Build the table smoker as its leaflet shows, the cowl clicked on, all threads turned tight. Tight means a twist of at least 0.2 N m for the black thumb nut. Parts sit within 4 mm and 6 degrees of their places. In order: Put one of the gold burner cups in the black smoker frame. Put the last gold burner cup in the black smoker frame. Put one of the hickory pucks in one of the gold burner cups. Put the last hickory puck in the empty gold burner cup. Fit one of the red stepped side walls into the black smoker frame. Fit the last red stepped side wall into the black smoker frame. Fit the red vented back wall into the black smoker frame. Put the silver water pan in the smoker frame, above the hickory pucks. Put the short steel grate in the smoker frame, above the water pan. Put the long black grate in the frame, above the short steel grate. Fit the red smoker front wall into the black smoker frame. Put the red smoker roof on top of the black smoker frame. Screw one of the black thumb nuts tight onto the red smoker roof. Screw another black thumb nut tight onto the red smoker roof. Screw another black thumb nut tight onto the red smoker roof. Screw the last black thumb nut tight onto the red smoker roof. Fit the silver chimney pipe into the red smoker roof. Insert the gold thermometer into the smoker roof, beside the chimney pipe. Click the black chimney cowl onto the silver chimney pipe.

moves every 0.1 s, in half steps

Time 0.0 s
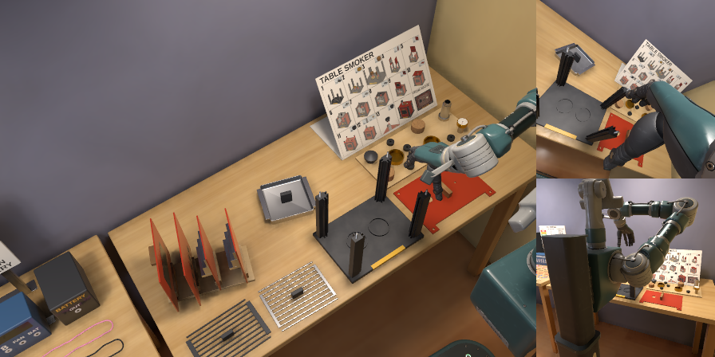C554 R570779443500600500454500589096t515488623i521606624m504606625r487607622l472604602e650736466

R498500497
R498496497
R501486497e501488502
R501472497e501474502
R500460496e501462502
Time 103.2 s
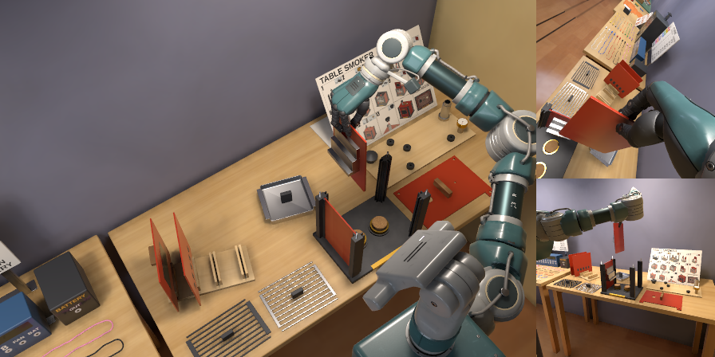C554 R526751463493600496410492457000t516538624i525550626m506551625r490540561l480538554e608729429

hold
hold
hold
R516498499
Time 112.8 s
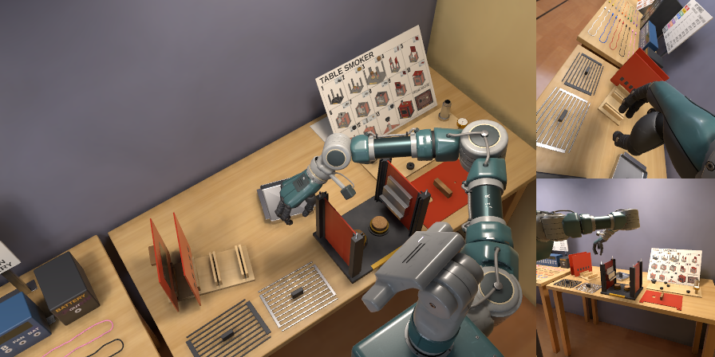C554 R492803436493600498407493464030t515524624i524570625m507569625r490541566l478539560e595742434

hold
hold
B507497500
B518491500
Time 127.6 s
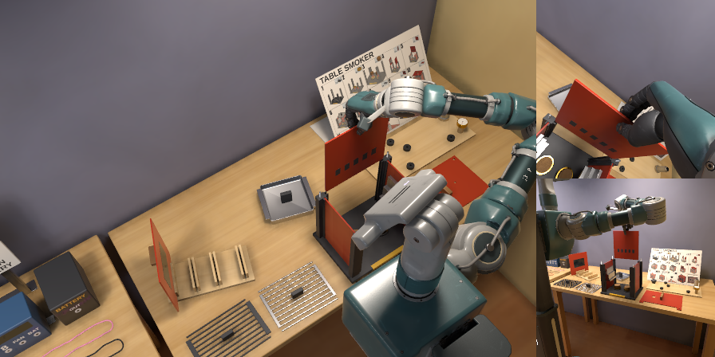C554 R533764473495600505440493580000t515540624i522553625m506551625r490540559l480538554e630734441

hold
hold
R500500496
R501504497499500498500
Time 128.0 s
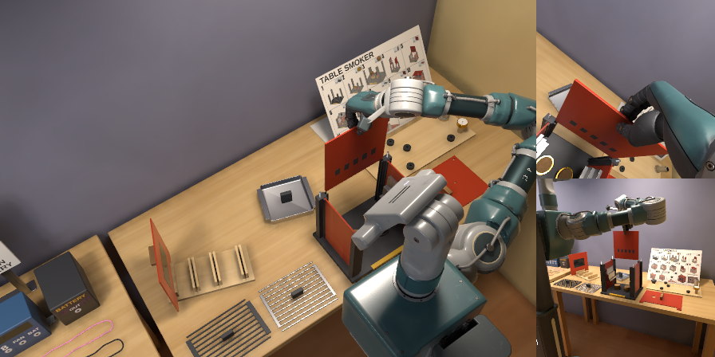C554 R533764473495600505440493580000t515540624i522553625m506551625r490540559l480538554e631734441

R501508497
R500508496
R500508496
R500508496
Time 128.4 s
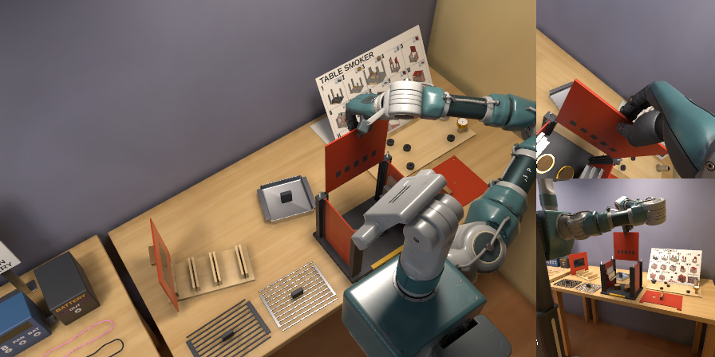C554 R533766473496600504440494580000t515540624i522553625m506551625r490540559l480538554e631735441

R500508496
R498508497
R498508497
R500506496
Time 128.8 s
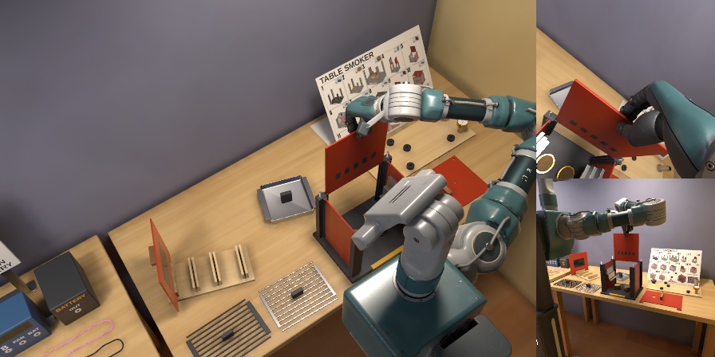C554 R533769473496600504440494580000t515540624i522553625m506551625r490540559l480538554e631735441

R500502496
hold
hold
R498514497
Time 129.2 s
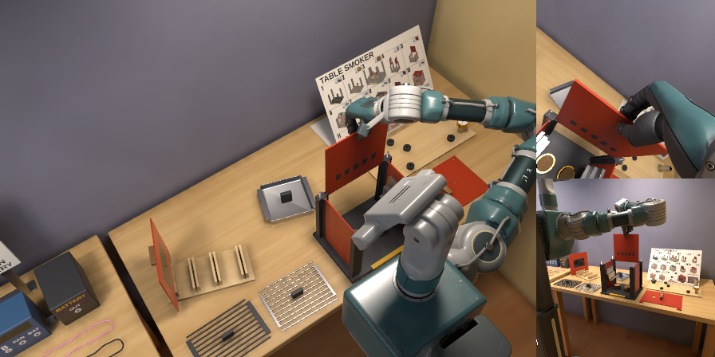C554 R533769473496600504440494580000t515540624i522553625m506551625r490540559l480538554e631736441

R498532497
R501552497
R501564497e508514495
R500574496
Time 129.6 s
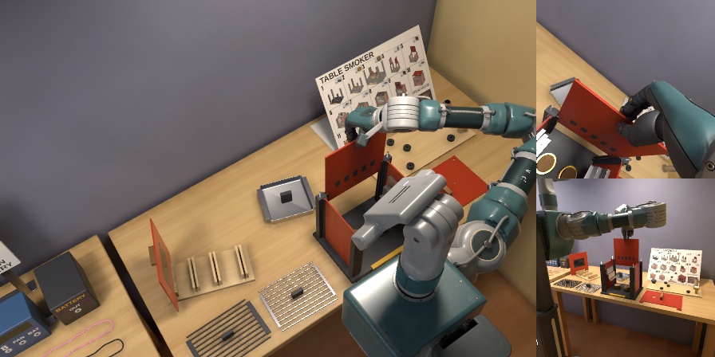C554 R533780473496600504440494580000t515540624i522553625m506551625r490540559l480538554e632738441

R498576497
R500578496
R500578496
R500576496
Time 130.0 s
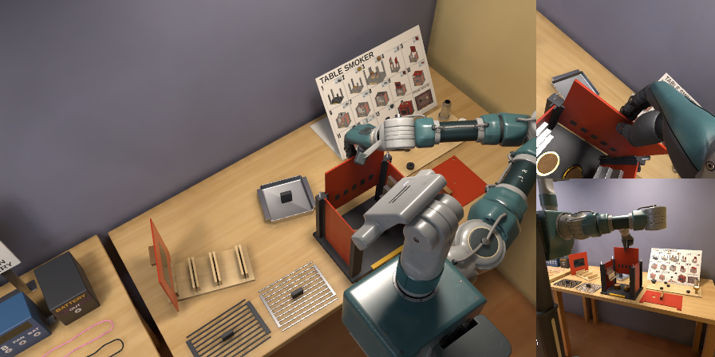C554 R533796473496600504440494580000t515540624i522553625m506551625r490540559l480538554e632742441

R498576497
R498572497
R500566496e490512506
R501550497
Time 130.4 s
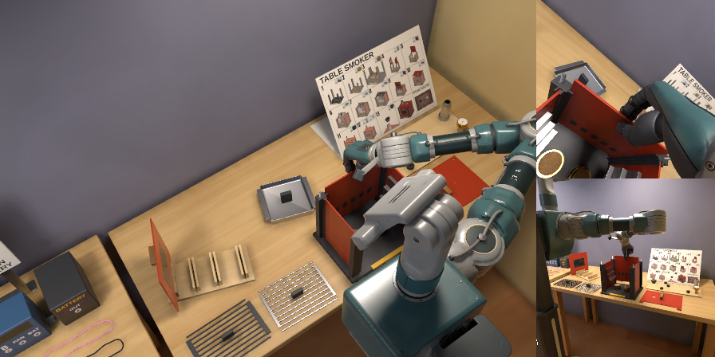C554 R533812473496600504440494580000t515540624i522553625m506551625r490540559l480538554e630746443

R499534498
R500522496498500501500
R500512496
hold
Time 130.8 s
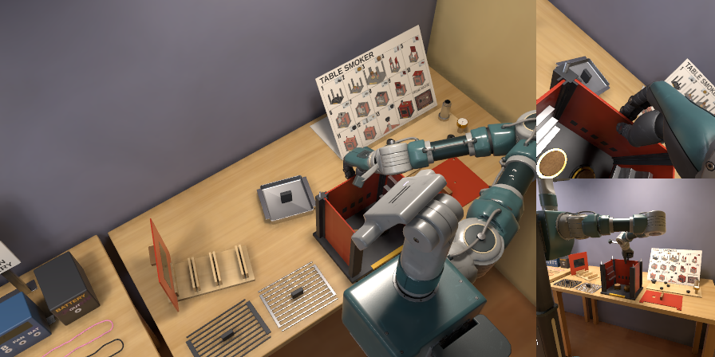C554 R533818473496600503440495580000t515540624i522553625m506551625r490540559l480538554e629747444

R499500498
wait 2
Rt503529486i498486494m499485492l499500500
R500496496t501510496i499495498m500495497l499500500
Rt500499500i500501500m500501500l501500500
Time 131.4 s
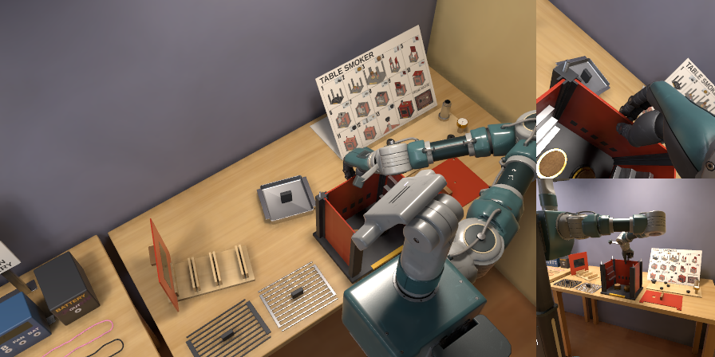C554 R533818473496600503440495580000t515539624i523553625m506552625r490540559l479538554e629747444

R498494497t500499500i499501500l501500500
Rt500499500i500502500m500502500
R500494496t500499500i500502500m500502500
R501496497t500495500i500506500m500507500r500500501l500500501
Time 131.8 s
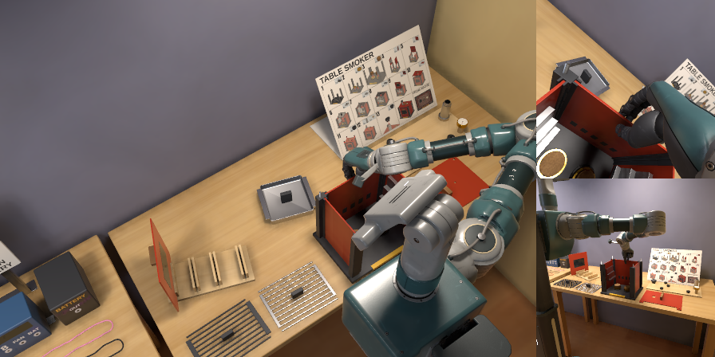C554 R533817473496600503440495580003t515537624i522556625m506554625r490540559l479538554e629747444

R501494497t500489500i500511500m500512500r500500503l500500502
R499484498t500486500i501514500m500515500r500500504l500501504
R498470497t500490500r500500504
R501458497502494499500m500506500r500500504l500501503
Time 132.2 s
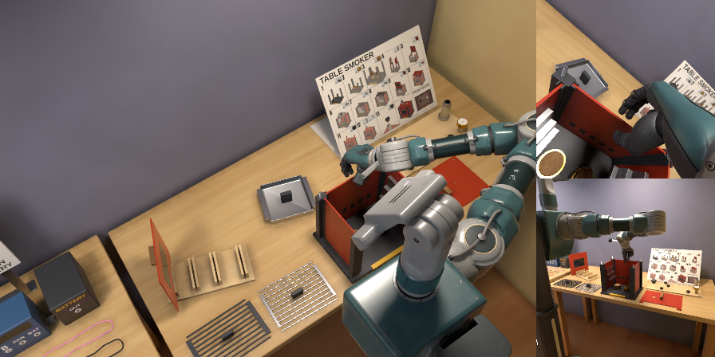C554 R533814473496600503440495580030t515524624i523569625m506569625r491540563l479539557e630747443

R503456498502484499500
R509462499499476498500
R514468503499474498500r499500501l500500501
R517476504500474500500
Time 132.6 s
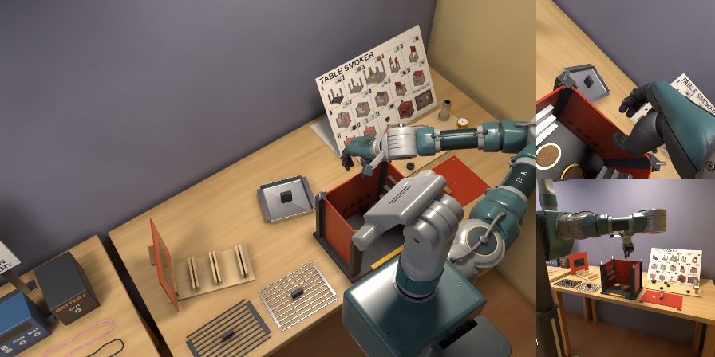C554 R535807473496600503431495572034t515522624i523571625m506571625r491540565l479539559e634745439

R518486505501478502500
R514492503500484500500
R510496501500490500500
R504498500500494500500
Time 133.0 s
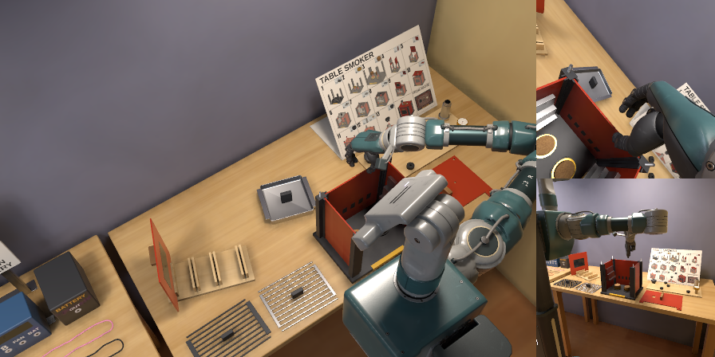C554 R538804475495600502421495561034t515522624i523571625m506571625r490540566l478539560e638746436

hold
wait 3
R500500496
R500502496
hold
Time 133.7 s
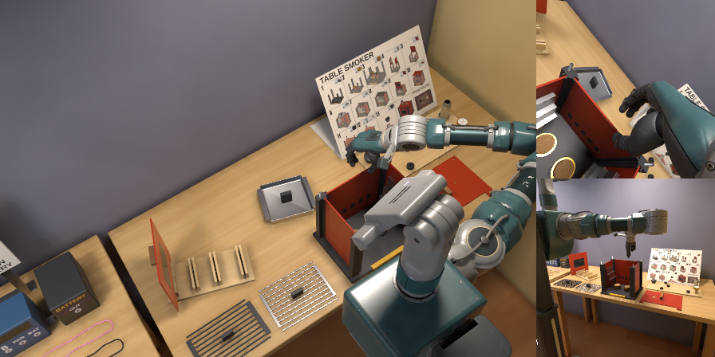C554 R538805475495600502420495560034t515522624i523571625m506571625r490540566l478539560e638746436

hold
hold
B500500503
B502498512
B505495526
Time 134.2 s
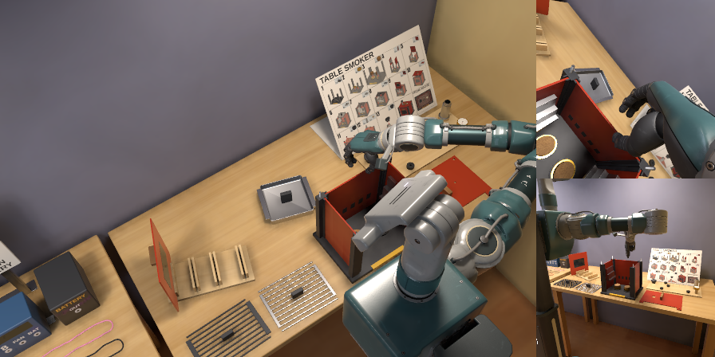C554 R536805475495600502419495558034t515522624i523571625m506571625r490540566l478539560e637746437

B507492540
B509490553
B511489563
B513487570
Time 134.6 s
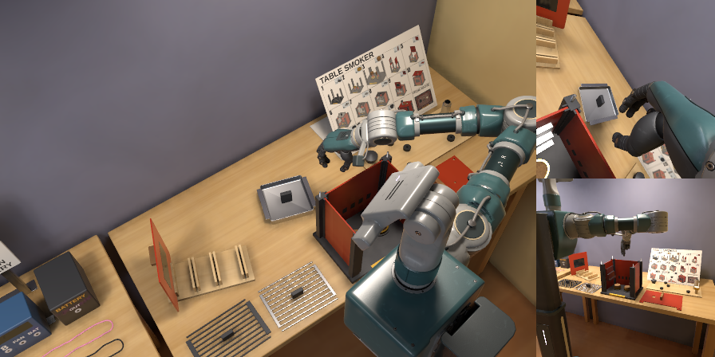C554 R516805477495600501411495545034t515522624i523571625m506571625r490540566l478539560e624746453

B514487575
B515486578
B515486578
B514486575
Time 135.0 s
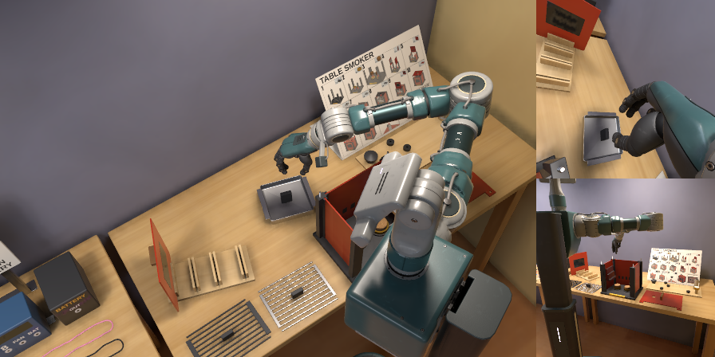C554 R488805474495600500403495523034t515522624i523571625m506571625r490540566l478539560e598746475

B512488570
B511489563
B509491553
B507493541
